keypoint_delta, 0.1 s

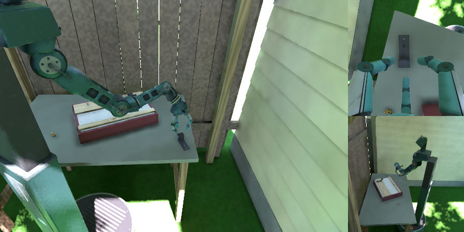R 71 730 881, 10 96 -25, -98 14 11, 59, tips 0 -37 153, 33 19 152, -33 19 152. Base. Camera 819, 3 59 81, 100 -5 0

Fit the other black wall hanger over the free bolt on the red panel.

R501510502497501501505500498t500500500i500500500m500500500 B500500500
